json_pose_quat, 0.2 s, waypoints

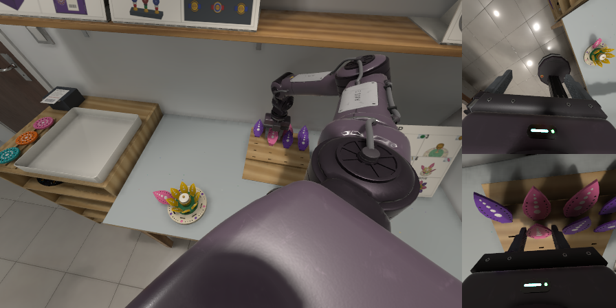R 380 -621 58, 0 0 -100, -84 -55 0, 50. L 428 277 422, 0 0 -100, 0 -100 0, 110. Base. Head -45 54. Camera 107 -55 716, 42 -42 -81, -71 -71 0
{"right": {"position": [0.380, -0.621, 0.058], "rotation": [0.000, 0.880, -0.475, 0.000], "gripper": 0.050}, "left": {"position": [0.428, 0.277, 0.422], "rotation": [0.000, -1.000, 0.000, 0.001], "gripper": 0.110}, "base": [0.000, 0.000, 0.000], "head": [-0.786, 0.934]}

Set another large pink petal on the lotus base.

{"right": {"position": [0.378, -0.613, 0.073], "gripper": 0.041}, "left": {"position": [0.428, 0.278, 0.422]}, "head": [-0.785, 0.934]}
